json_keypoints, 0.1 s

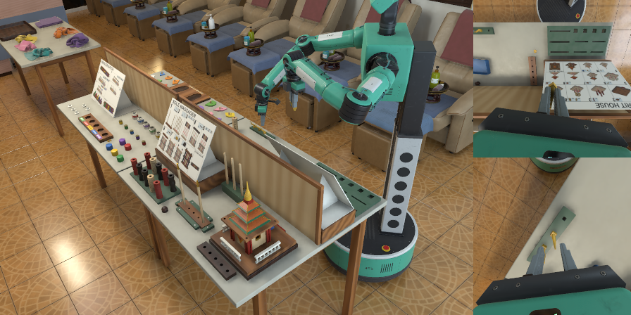R 674 -89 911, 1 -1 -100, -7 100 -1, 32. L 449 366 1279, 0 -1 -100, -63 78 0, 8. Base. Camera 282 2045 2166, 21 -79 -57, -97 -21 -7
{"right": {"points": [672.8, -87.5, 1031.3, 676.0, -114.7, 911.6, 672.5, -62.5, 911.0]}, "left": {"points": [449.5, 366.8, 1399.1, 440.3, 376.9, 1279.1, 458.1, 354.8, 1279.2]}, "base": [0.0, 0.0, 0.000]}

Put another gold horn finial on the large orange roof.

{"right": {"points": [672.2, -83.5, 1008.3, 674.2, -109.8, 888.4, 670.6, -57.7, 888.3]}, "left": {"points": [449.7, 367.1, 1399.0, 443.1, 373.8, 1278.9, 455.6, 358.3, 1279.0]}, "base": [0.0, -0.1, 0.000]}
